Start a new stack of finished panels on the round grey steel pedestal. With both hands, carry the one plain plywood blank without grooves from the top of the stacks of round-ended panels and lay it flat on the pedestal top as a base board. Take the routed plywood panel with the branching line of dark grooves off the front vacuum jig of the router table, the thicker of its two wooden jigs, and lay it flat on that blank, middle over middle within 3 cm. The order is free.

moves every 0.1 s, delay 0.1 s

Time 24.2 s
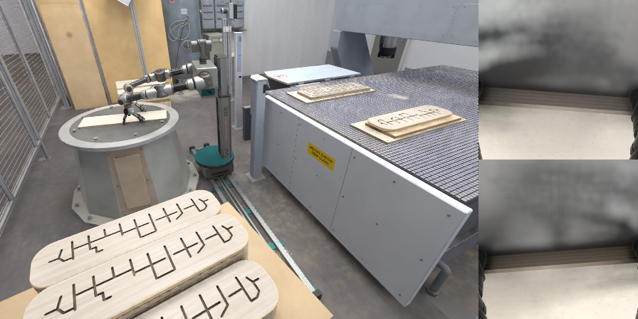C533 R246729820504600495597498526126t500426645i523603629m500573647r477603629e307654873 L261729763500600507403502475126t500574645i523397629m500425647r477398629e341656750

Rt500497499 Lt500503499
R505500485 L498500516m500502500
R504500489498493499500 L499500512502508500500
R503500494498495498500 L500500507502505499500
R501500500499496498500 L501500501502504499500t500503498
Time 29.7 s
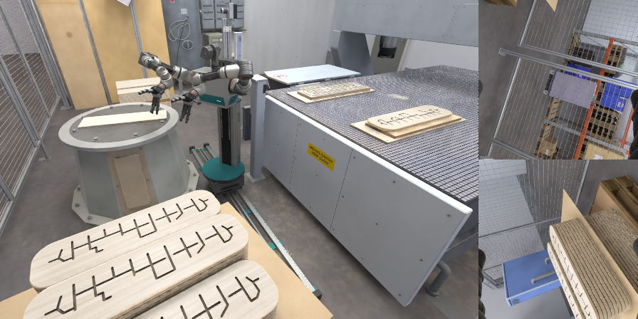C533 R349644647456536418522593529126t500425645i523603629m500574647r477603629e319596761 L410644611451536421486407467126t500576645i523397629m500426647r477397629e509591645

B536548584
B538544583
B540540581
B541537579
B542533577
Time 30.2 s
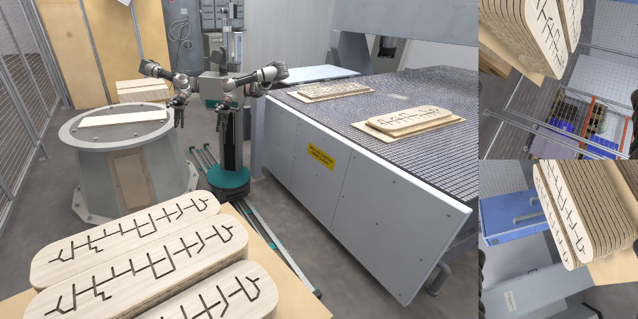C533 R407644588484536408512593534126t500425645i523603629m500574647r477603629e344596687 L477644574478536409497407464126t500576645i523397629m500426647r477397629e561591638

B542528575
B540524572
B538520568
B535517564
B533514560
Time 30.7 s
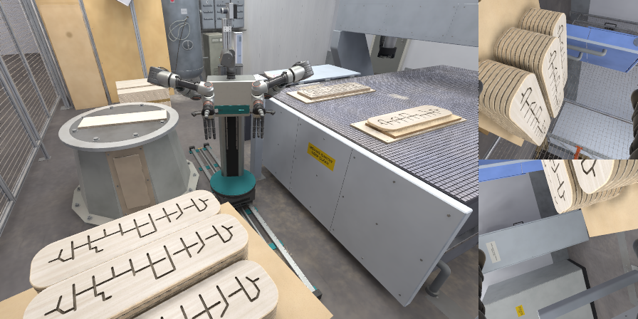C533 R463644552510536407502593536126t500425645i523603629m500574647r477603629e377596629 L533644557504536407507407465126t500576645i523397629m500426647r477397629e598591642

B530510555
B527508550
B523506545
B520504539
B517503533
